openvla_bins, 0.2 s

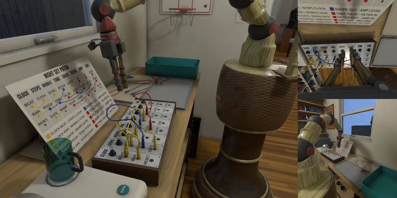R -113 -55 799, 17 91 38, 23 -41 88, 16. Base. Camera 1318, 0 -91 -42

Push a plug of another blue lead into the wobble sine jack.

127 104 130 130 142 136 46 128 128 128
